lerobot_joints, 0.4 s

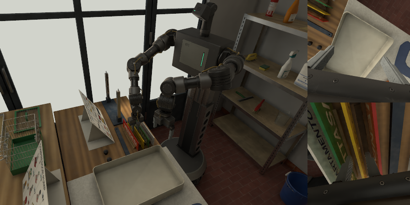R joints 69 7 -124 65 -49 -5 -104, 508 -133 87, 0 0 -100, 97 -25 0, 30. L joints 100 20 -115 80 -70 13 150, 597 209 381, 0 0 -100, 0 100 0, 110. Torso joints 916. Base. Camera 1231 735 1165, -58 -56 -59, -73 68 7
{"right_j1.pos": 68.8, "right_j2.pos": 7.2, "right_j3.pos": -123.9, "right_j4.pos": 64.5, "right_j5.pos": -48.9, "right_j6.pos": -4.7, "right_j7.pos": -103.7, "right_grip.pos": 27, "left_j1.pos": 100.4, "left_j2.pos": 20.3, "left_j3.pos": -115.1, "left_j4.pos": 80.3, "left_j5.pos": -70.5, "left_j6.pos": 13.2, "left_j7.pos": 150.1, "left_grip.pos": 100, "t1.pos": 915.6, "forward.pos": 0.0, "left.pos": 0.0, "turn_left.pos": 0.0}

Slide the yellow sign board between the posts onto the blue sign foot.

{"right_j1.pos": 67.3, "right_j2.pos": 6.4, "right_j3.pos": -124.4, "right_j4.pos": 61.8, "right_j5.pos": -47.6, "right_j6.pos": -4.3, "right_j7.pos": -104.9, "right_grip.pos": 27, "left_j1.pos": 100.4, "left_j2.pos": 20.3, "left_j3.pos": -115.1, "left_j4.pos": 80.3, "left_j5.pos": -70.5, "left_j6.pos": 13.2, "left_j7.pos": 150.1, "left_grip.pos": 100, "t1.pos": 915.6, "forward.pos": 0.1, "left.pos": 0.0, "turn_left.pos": 0.0}
